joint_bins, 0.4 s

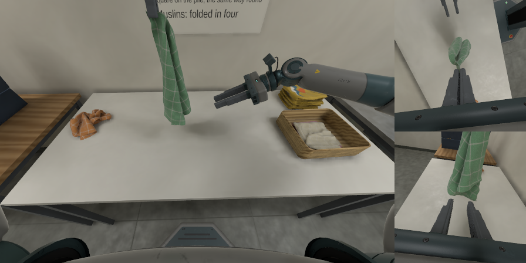R joints 92 54 -93 110 -41 41 -56, 574 -83 251, 2 89 -46, 100 -3 0, 33. L joints 136 18 -106 67 131 -106 -49, 597 112 518, 0 0 -100, -99 15 0, 2. Torso joints 655. Base. Head 0 49. Camera 134 -1 577, 66 0 -75, 0 -100 0

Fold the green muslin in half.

122 123 135 123 136 133 118 65 122 128 140 126 119 123 78 1 127 128 128 128 128 128
